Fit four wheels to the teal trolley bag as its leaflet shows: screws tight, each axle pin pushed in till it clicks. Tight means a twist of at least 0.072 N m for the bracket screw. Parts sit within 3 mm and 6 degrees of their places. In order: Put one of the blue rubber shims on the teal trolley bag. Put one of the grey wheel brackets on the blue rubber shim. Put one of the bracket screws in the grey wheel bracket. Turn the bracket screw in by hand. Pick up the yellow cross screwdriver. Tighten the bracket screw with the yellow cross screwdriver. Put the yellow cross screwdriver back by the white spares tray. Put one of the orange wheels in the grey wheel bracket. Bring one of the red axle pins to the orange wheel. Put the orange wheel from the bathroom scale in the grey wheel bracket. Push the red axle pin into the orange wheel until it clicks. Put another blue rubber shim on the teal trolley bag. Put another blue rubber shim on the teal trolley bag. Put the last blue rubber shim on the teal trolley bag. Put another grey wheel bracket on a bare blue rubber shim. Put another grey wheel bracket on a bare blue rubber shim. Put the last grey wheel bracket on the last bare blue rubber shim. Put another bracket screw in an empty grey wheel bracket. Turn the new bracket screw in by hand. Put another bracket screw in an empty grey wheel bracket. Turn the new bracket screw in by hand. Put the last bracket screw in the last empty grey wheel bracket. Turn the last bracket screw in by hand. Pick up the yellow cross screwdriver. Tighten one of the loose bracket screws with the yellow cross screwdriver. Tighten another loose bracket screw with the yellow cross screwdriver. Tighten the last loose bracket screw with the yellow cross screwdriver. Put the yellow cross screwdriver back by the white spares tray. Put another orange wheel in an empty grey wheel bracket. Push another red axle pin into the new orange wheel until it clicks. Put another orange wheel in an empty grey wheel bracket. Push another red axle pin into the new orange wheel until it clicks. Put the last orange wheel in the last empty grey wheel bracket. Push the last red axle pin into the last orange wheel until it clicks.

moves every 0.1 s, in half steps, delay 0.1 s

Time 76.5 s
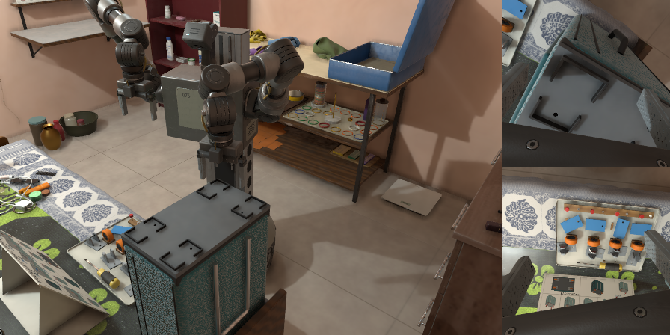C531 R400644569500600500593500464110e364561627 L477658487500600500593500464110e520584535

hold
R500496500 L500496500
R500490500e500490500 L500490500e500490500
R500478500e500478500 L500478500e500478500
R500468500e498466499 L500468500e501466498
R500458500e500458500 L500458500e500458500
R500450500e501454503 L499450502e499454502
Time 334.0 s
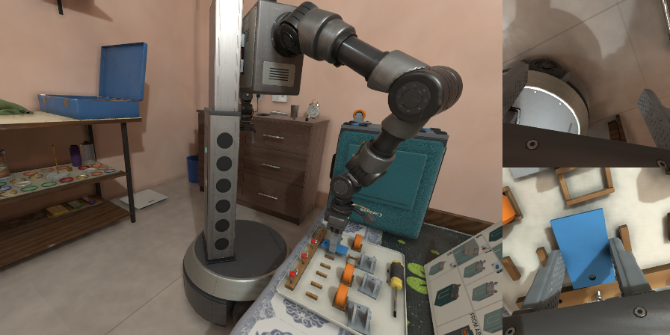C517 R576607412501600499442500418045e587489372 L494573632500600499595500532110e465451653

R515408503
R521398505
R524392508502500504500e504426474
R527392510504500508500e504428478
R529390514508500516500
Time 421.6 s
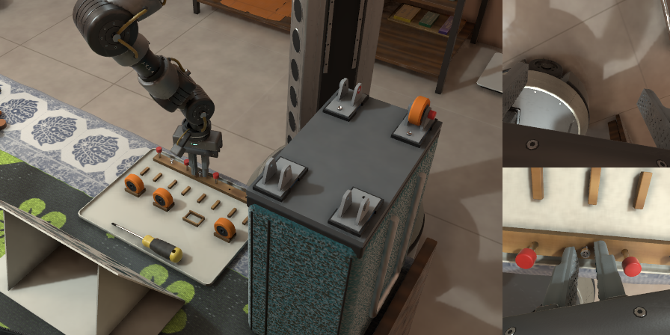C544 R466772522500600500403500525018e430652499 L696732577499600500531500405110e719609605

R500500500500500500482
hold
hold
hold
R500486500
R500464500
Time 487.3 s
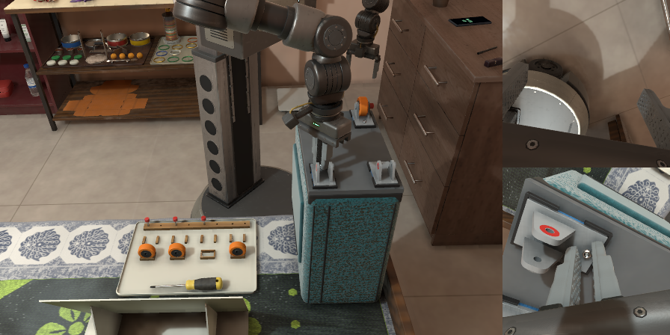C538 R532656453500600499421501562013e476562455 L604714681499600500578500437110e608591716

R499500498499380503500
R500500500498382501500e497502499
R501500502500382500500
R500500500500382500500
R499500498498380501500e500500500
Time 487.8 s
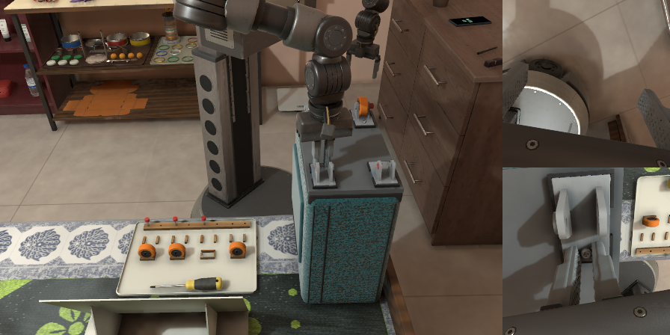C538 R532656453500600499407500464013e476562455 L604714681499600500578500437110e608591716

R500500500499380503500
R500500500501382502500
R500500500501382502500e500498500
R500500500500382500500e494508496
R498500501500382500500
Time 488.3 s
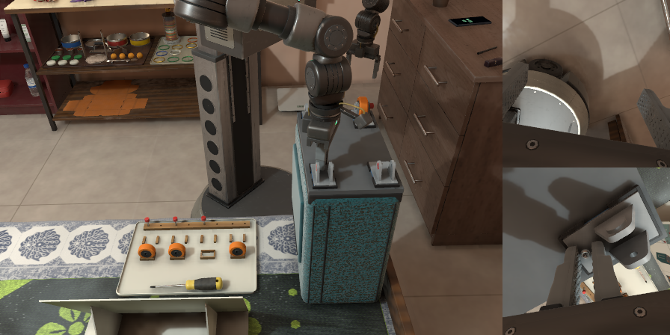C538 R532656453500600499494499400013e476562455 L604714681499600500578500437110e608591716

R500500500500382500500
R500500500499380503500e500502500
R500500500499382503500
R500500500500382500500
R500498500500380500500
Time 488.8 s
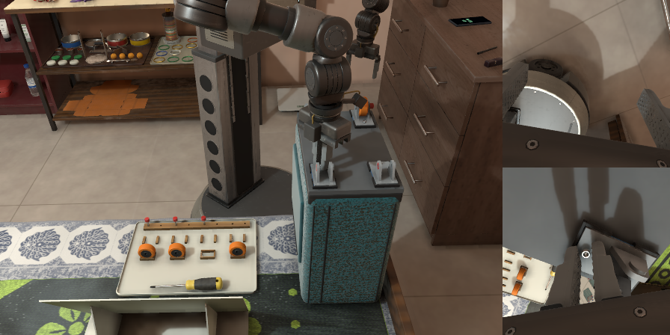C538 R532656453500600499577499436013e476562455 L604714681499600500578500437110e608591716

R500500500500380500500
R500500500499390503500
R500500500499428503500
R500498500500468500500
hold
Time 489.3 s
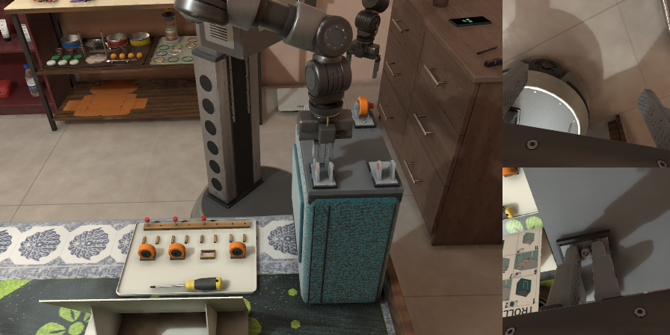C538 R533656453500600499600500505013e477560456 L604714681499600500578500437110e608591716

hold
hold
R500500500500548500487
R500500500500592500500e498508496
R500500500500618500500
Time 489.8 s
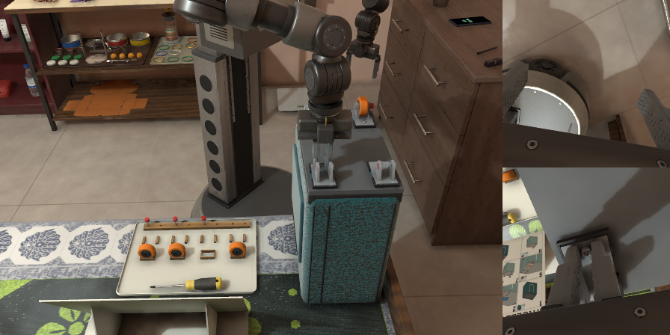C538 R532656453500600499594499466008e476561456 L604714681499600500578500437110e608591716

R500500500501620497500
R500500500501620497500
R500500500499618498500e497510497
R500500500500620500500
R500500500500620500500
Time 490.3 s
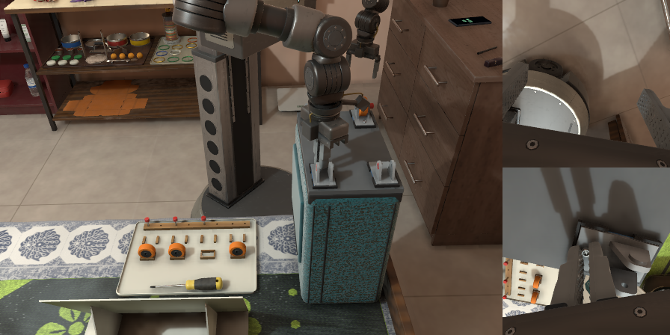C538 R532656453500600499528499404008e475564454 L604714681499600500577500437110e608591716

R502500499501620497500
R501500497501618497500
R501500497499618498500e499504498
R501500497500620500500e503490503
R501500497500620500500
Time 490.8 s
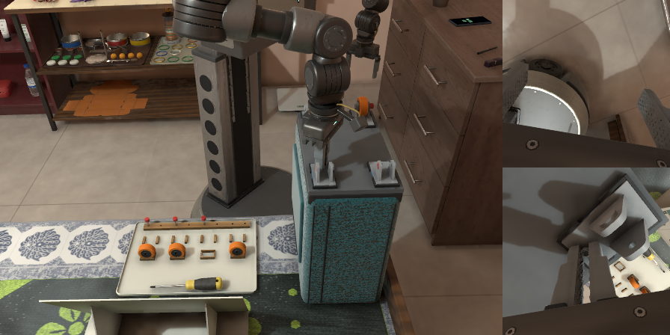C538 R532656453500600499432500427008e475567454 L604714681499600500578500437110e608591716

R501500497499620498500e500504500
R501500497499618498500
R498500496499618498500e501492502
R498500496500618500500
R498500496500618500500
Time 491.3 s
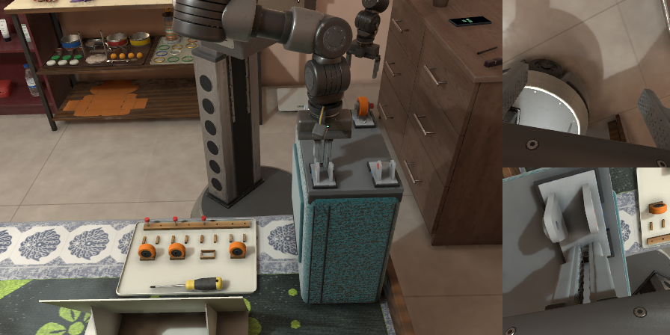C538 R532656454501600499402501522008e474567454 L604714681499600500578500437110e608591716

R498500496500618500500e503498501
R498500496500620500500e506488504
R498500496500618500500
R498500496500618500500
R498500496500618500500e501492502
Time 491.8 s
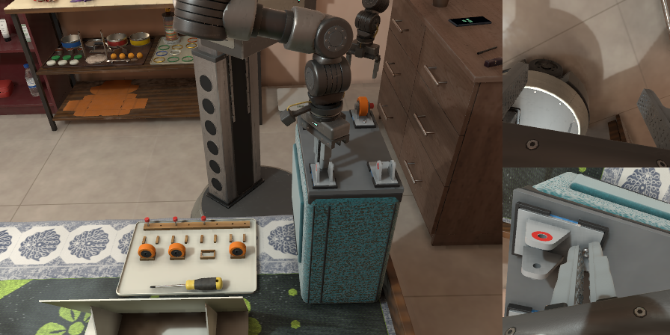C538 R533656453501600499469501595008e474568453 L604714681499600500578500437110e608591716

R497500497500620500500
R497500499500620500500e503498501
R497500499500620500500
R497500499500618500500
R497500499500610500500e503498501
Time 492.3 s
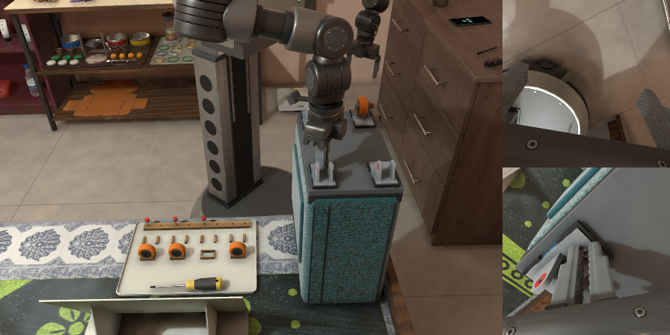C538 R533656453500600499573500568008e474568453 L604714681499600500578500437110e608591716

R497500499500574500500e504484505
hold
R497500499500506500500
hold
hold
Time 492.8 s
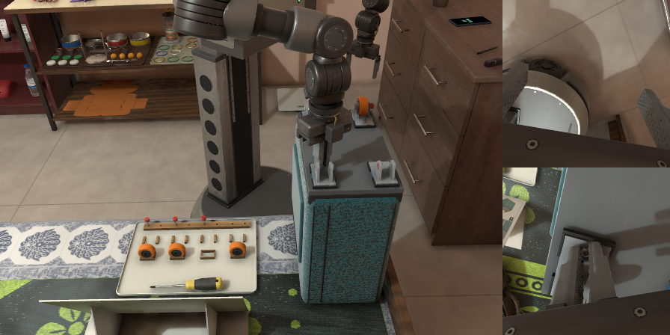C538 R533656453501600499587500549008e475567454 L604714681499600500578500437110e608591716

R497500499500452500510
R497500499498406501505
R498500501499382503500e509486505
R500500500499382503500
R503498501501382502500e507480506
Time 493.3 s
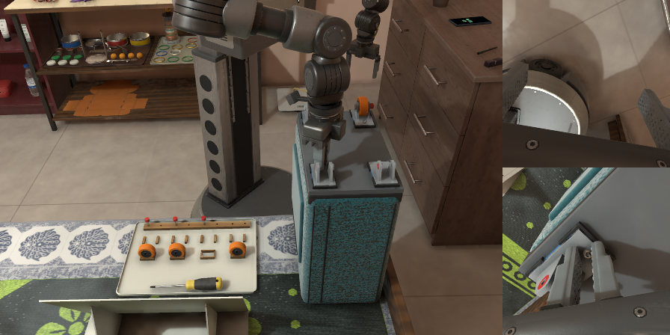C538 R532656453500600499533501595013e475564454 L604714681500600500577500437110e608591716

R500500500500382500500
R500500500500380500500
R498500501498382501500e500502500
R500498500498382501500
R500500500499382503500
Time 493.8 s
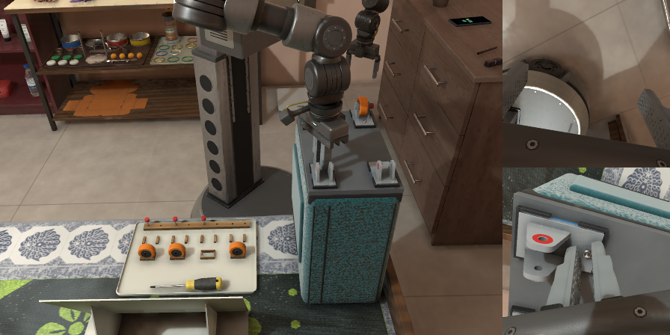C538 R532656453501600499436501577013e475563455 L604714681499600500577500437110e608591716

R500500500499380503500e500500500
R500500500501380502500
R500500500500382500500
R499500498500382500500
R500500500498380501500e499504498
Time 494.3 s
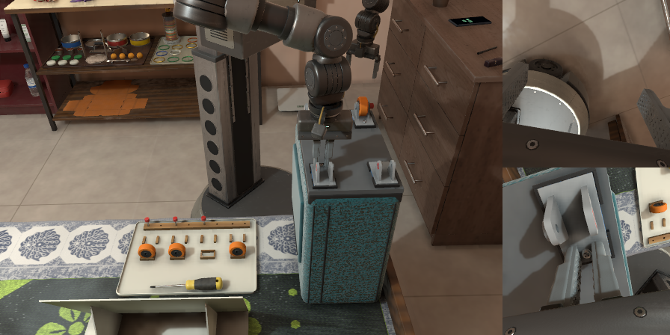C538 R532656453500600499401500484013e476562455 L604714681499600500578500437110e608591716

R500500500498380501500
R500500500500380500500
R500500500501382502500e500500500
R500498500499382503500
R500500500498382501500
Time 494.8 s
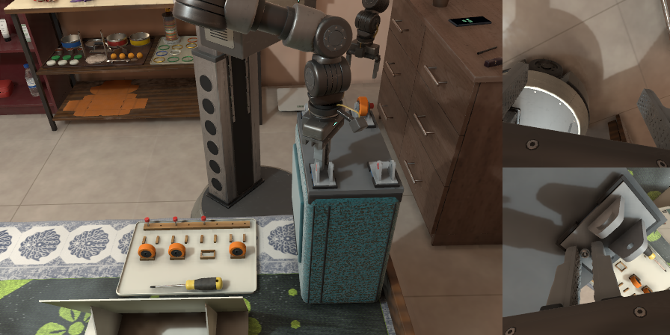C538 R532656453500600499474499403013e476562455 L604714681499600500578500437110e608591716

R500500500500380500500e498498501
R500500500501380502500e497508497
R498500501501382502500
R500500500500380500500
R500500500498380501500e500500500
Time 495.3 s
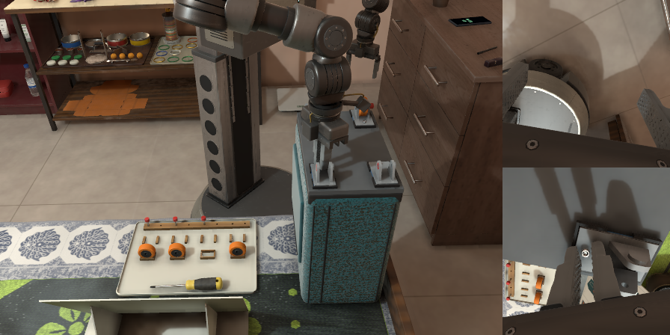C538 R532656453500600499562499422013e476562455 L604714681499600500578500437110e608591716

R500500500498380501500
R500500500501380502500
R500500500501390502500
R500500500500428500500
hold
